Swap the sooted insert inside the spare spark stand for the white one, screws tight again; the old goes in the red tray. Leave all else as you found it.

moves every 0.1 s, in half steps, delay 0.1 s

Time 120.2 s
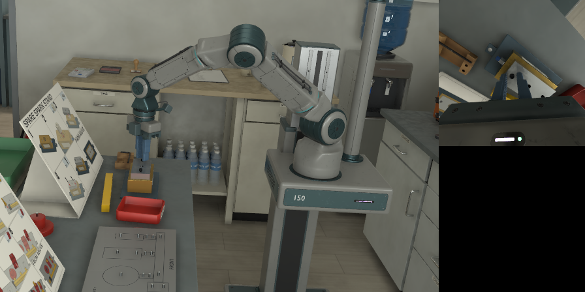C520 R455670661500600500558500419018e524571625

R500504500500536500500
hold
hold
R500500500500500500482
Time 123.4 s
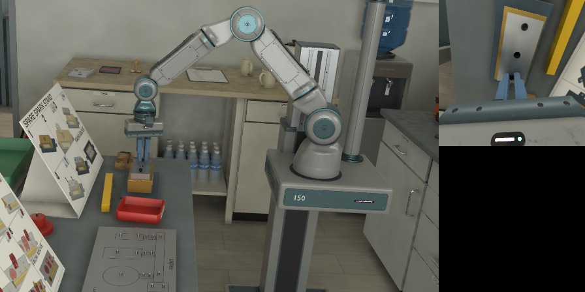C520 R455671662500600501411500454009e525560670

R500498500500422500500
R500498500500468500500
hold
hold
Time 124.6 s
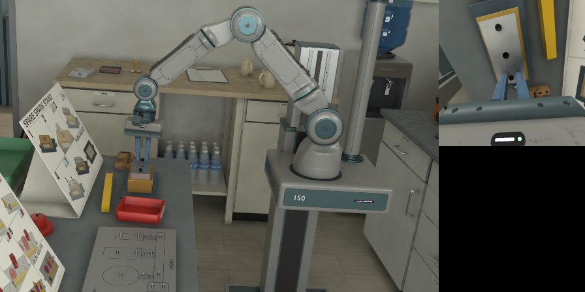C520 R455671662500600500401500517016e525559663

R500500500498628500500
R500500498500628498500
R502500499500628498500
R500500498500628500500
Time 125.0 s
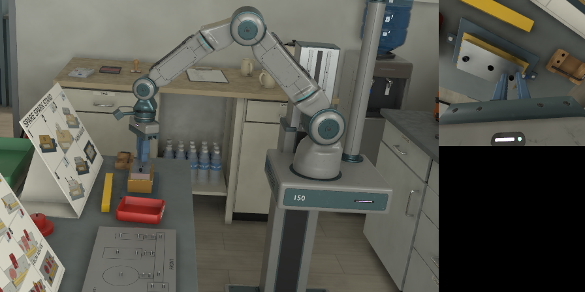C520 R455671662500600500452500588016e525560655

R500500500500626502500
R500500500498626500500
R500500500498628500500
R500500500498628500500
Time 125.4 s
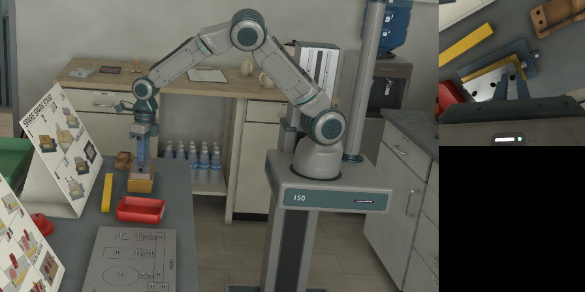C520 R455671661500600500538500593016e525561646

R500500500500628500500e499512465
R500500500500628500500
R500500500500628500500
R500500500500628500500
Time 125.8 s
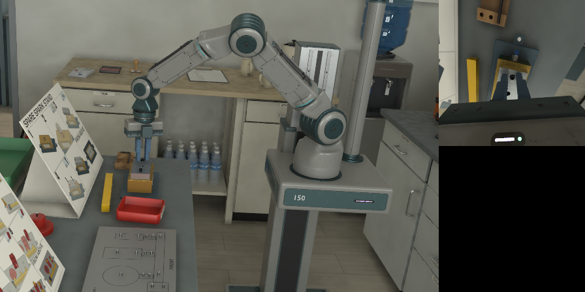C520 R455671661500600500599500517016e525565636

R500500500500628500500
R500500500500628500500
R500500500500626500500
R500500500500618502500
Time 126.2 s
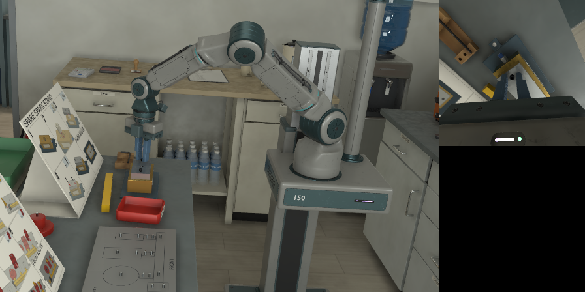C520 R455671661500600500581500442016e524569630

R500500500500578502500
R502500500500532500500
R501500502500506500500
hold
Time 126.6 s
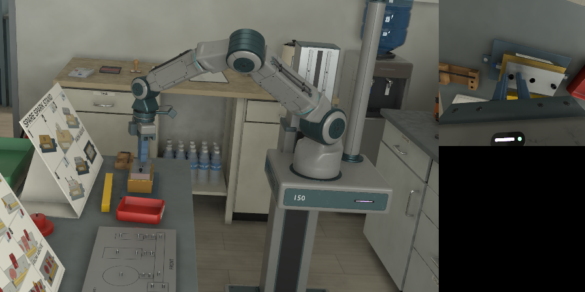C520 R455671661500600500537500407016e524572624

hold
R500500500500450500484
R500500500500400500500
R500498500500374500500
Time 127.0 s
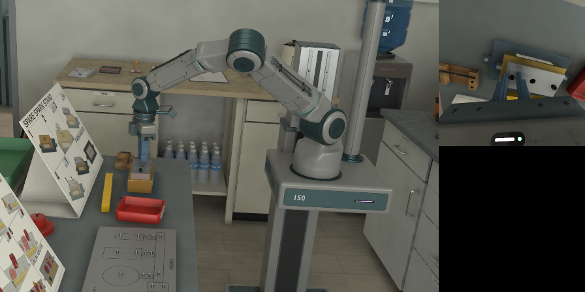C520 R455671661500600500547500412009e524571625

R500498500502372500500
R500498500502372500500
R500498500500372500500
R500498500500372500500
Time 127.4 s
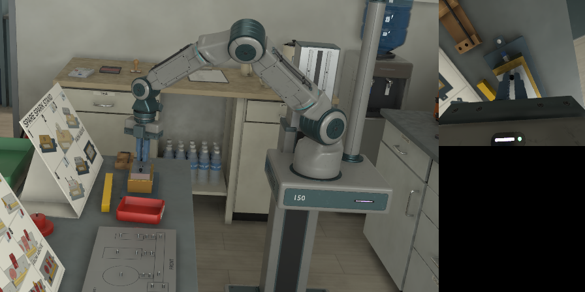C520 R455671661500600500600500492009e525565636

R500498500500372500500
R500498500500372500500
R498498500502372500500
R498498500502372500500
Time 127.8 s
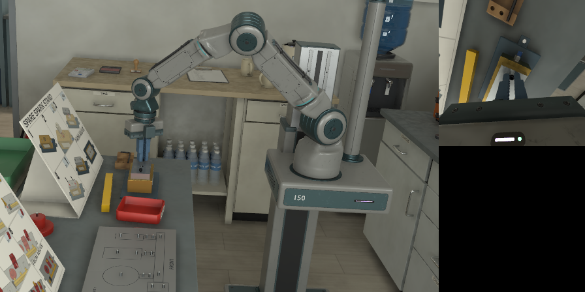C520 R455671661500600500576500565009e525562642

R498498500500372500500
R498498500500372500500
R498498500500372500500
R498498500500372500500
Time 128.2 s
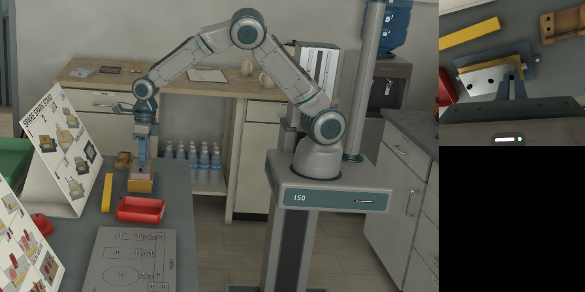C520 R456671662501600500497500600009e525560651

R498498500500372502500
R498498500500372502500
R498498500500372502500
R498498500502372500500
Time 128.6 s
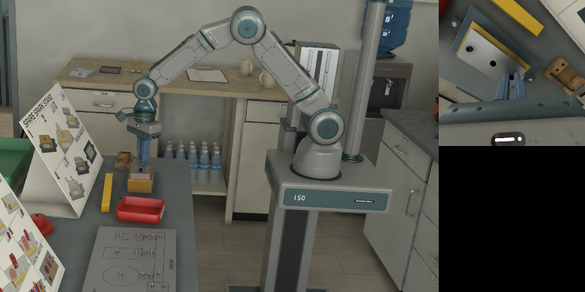C520 R456671662500600500420500560009e525559659

R500498498502374500500
R500498498500374502500
R500498498500372502500
R500498498500372500500
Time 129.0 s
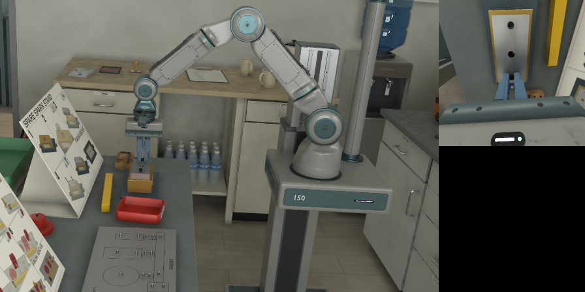C520 R455671662500600500407500465009e525559669

R500498500500380500500
R500498500500422500500
R502498500500468500500
hold
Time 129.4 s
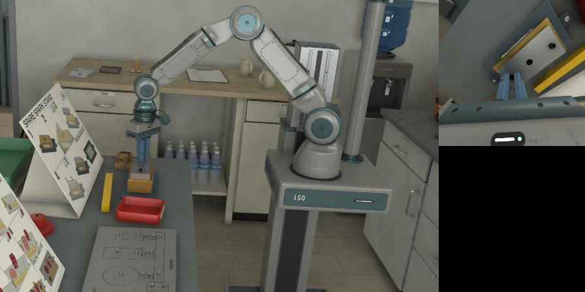C520 R455671662500600500450500413009e525560674

hold
R502498499500550500510
R502498499498600500507
R500498498498626500500
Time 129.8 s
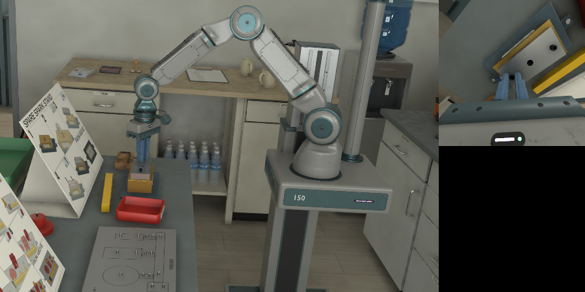C520 R455671662500600500442500419019e525560673

R500500502500628500500
R500500500500628500500
R500500498500628500500
R500500500498628500500
